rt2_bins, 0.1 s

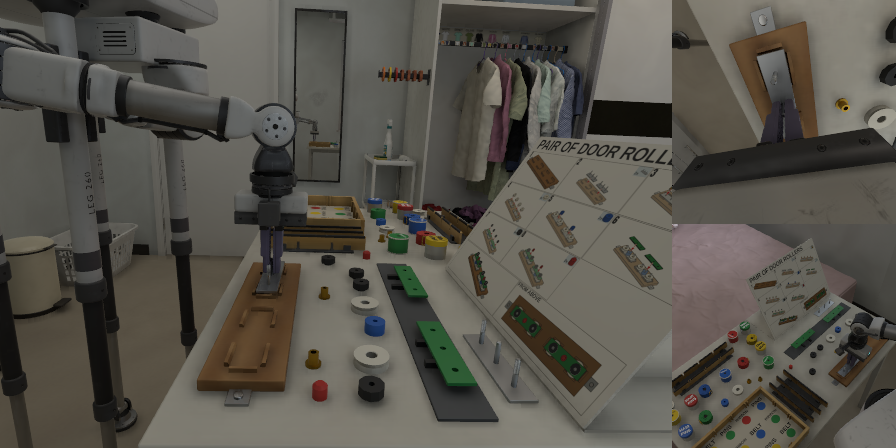R 553 -218 42, 0 0 -100, 96 26 0, 5. Base. Camera 792 -794 274, -22 94 -25, 97 23 4

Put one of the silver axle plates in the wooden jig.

0 128 128 126 128 128 128 254 128 128 128
